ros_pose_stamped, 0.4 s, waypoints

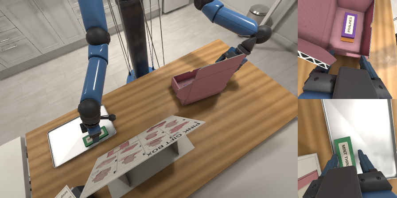R 504 -534 33, 0 -35 -94, -100 -1 0, 64. L 548 205 85, -9 -54 -84, -99 16 0, 80. Base. Camera 811 -344 692, -45 19 -87, 49 87 -6
right_pose: {position: {x: 0.5036, y: -0.5344, z: 0.0331}, orientation: {x: 0.698, y: -0.694, z: 0.125, w: 0.123}}
right_gripper: {position: 0.0642}
left_pose: {position: {x: 0.5480, y: 0.2046, z: 0.0847}, orientation: {x: 0.622, y: -0.730, z: 0.183, w: 0.217}}
left_gripper: {position: 0.0799}
base: {forward: 0.0000, left: 0.0000, turn_left: 0.000}

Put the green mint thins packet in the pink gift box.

right_pose: {position: {x: 0.5013, y: -0.5349, z: 0.0238}, orientation: {x: 0.698, y: -0.694, z: 0.125, w: 0.123}}
left_pose: {position: {x: 0.5484, y: 0.2038, z: 0.0806}, orientation: {x: 0.624, y: -0.729, z: 0.183, w: 0.214}}
left_gripper: {position: 0.0803}
